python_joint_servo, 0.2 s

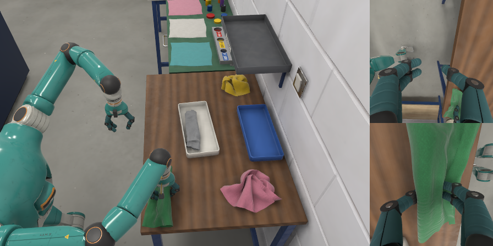R joints 117 34 -70 68 91 -96 -120, 586 -10 27, -1 0 -100, -100 0 1, 36, tips 0 -26 145, 12 28 146, -12 28 146. L joints 141 95 -95 123 -67 90 55, 413 275 117, 0 0 -100, 100 -1 0, 40, tips 0 29 145, 12 -28 147, -12 -28 147. Torso joints 367. Base. Camera 641 -573 1045, 4 68 -74, 100 -6 -1
right.servo_j([2.040, 0.588, -1.220, 1.188, 1.583, -1.671, -2.099])
right.gripper.move(0.036)
right.move_thumb(0.000, -0.026, 0.145)
right.move_index(0.012, 0.028, 0.146)
right.move_middle(-0.012, 0.028, 0.146)
left.servo_j([2.457, 1.652, -1.657, 2.144, -1.165, 1.574, 0.960])
left.gripper.move(0.040)
left.move_thumb(0.000, 0.029, 0.145)
left.move_index(0.012, -0.028, 0.147)
left.move_middle(-0.012, -0.028, 0.147)
torso.move(0.367)
base.move(0.000, 0.000, 0.000)

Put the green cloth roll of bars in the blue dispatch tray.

right.servo_j([2.047, 0.589, -1.216, 1.186, 1.586, -1.679, -2.099])
right.gripper.move(0.022)
right.move_thumb(0.000, -0.006, 0.138)
right.move_index(0.012, 0.011, 0.141)
right.move_middle(-0.012, 0.011, 0.141)
left.servo_j([2.457, 1.653, -1.657, 2.145, -1.165, 1.574, 0.961])
